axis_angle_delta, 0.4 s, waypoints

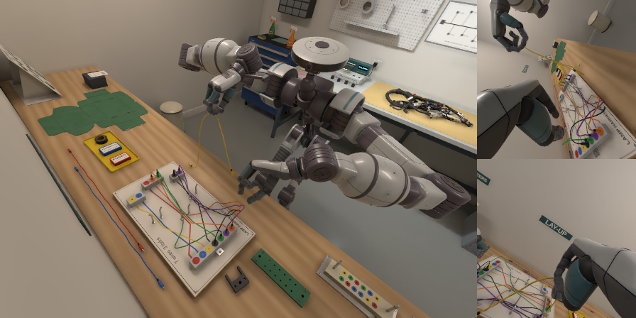R 665 -102 363, 41 0 -91, 91 0 41, 0, tips 23 50 134, 28 64 136, 9 56 78. L 752 166 225, 60 -11 -79, 0 99 -13, 9, tips 21 -37 153, 23 -79 155, 9 -54 93. Base. Camera 1136 402 777, -59 -45 -67, -68 73 11

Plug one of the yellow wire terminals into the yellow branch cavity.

right position: -0.8 -13.0 3.7; rotation: 0.25 -0.93 -0.27 0.9; gripper: 0.0; thumb: 0.5 2.2 -1.4; index: 0.4 -2.0 -1.4; middle: 0.0 0.0 0.0
left position: 0.0 -0.2 0.0; rotation: 0.99 0.04 0.15 0.1; gripper: 1.0; thumb: 0.0 0.0 0.0; index: 0.0 0.0 0.0; middle: 0.0 0.0 0.0
base: 0.0 0.0 0.0
